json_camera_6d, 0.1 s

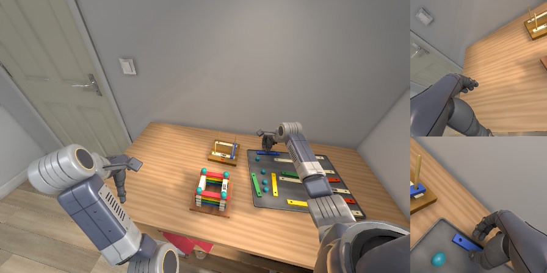R 325 63 834, 1 77 64, 7 -64 77, 24, tips 15 27 125, 24 66 125, 6 66 125, -10 40 66, -22 39 59. L -243 142 492, 0 77 64, 13 63 -76, 96, tips 15 12 123, 21 -106 124, 4 -106 125, -13 -107 122, -28 -104 102. Base. Camera 626, 0 -77 -64
{"right": {"position": [0.325, 0.063, 0.834], "rotation": [-0.998, -0.038, 0.054, 0.066, -0.639, 0.767], "gripper": 0.024, "thumb": [0.015, 0.027, 0.125], "index": [0.024, 0.066, 0.125], "middle": [0.006, 0.066, 0.125], "ring": [-0.010, 0.040, 0.066], "little": [-0.022, 0.039, 0.059]}, "left": {"position": [-0.243, 0.142, 0.492], "rotation": [0.992, -0.079, 0.100, 0.127, 0.632, -0.765], "gripper": 0.096, "thumb": [0.015, 0.012, 0.123], "index": [0.021, -0.106, 0.124], "middle": [0.004, -0.106, 0.125], "ring": [-0.013, -0.107, 0.122], "little": [-0.028, -0.104, 0.102]}, "base": [0.000, 0.000, 0.000]}

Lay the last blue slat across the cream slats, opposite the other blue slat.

{"right": {"position": [0.338, 0.071, 0.837], "rotation": [-0.998, -0.037, 0.053, 0.064, -0.638, 0.767], "gripper": 0.024, "thumb": [0.014, 0.027, 0.125], "index": [0.024, 0.066, 0.125], "middle": [0.006, 0.066, 0.125], "ring": [-0.010, 0.040, 0.066], "little": [-0.021, 0.039, 0.058]}, "left": {"position": [-0.243, 0.142, 0.492], "rotation": [0.992, -0.079, 0.100, 0.127, 0.631, -0.765], "gripper": 0.096, "thumb": [0.015, 0.012, 0.123], "index": [0.021, -0.106, 0.124], "middle": [0.004, -0.106, 0.125], "ring": [-0.013, -0.107, 0.122], "little": [-0.028, -0.104, 0.102]}, "base": [0.000, 0.000, 0.000]}
